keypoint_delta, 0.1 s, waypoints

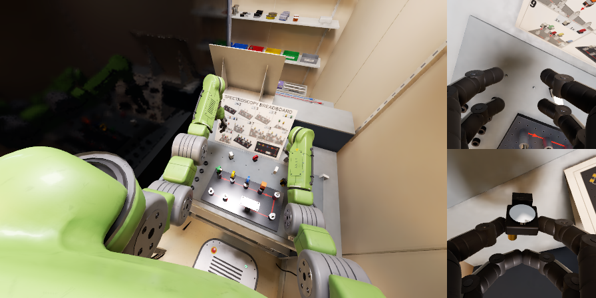R 391 671 472, 33 90 30, -68 0 73, 26, tips 18 -20 146, 18 22 146, -18 5 141, -18 -5 141. L -41 589 590, 0 100 0, 100 0 3, 37, tips 18 27 146, 18 -26 146, -18 -26 146, -18 26 146. Base. Camera 760, 0 80 61, 100 0 0

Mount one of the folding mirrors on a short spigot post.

R496491502492499510511499490t500521491i500469487m500487493r500513493 L500500499494501502503500502t500500500i500500500m500500500r500499500 B500500500
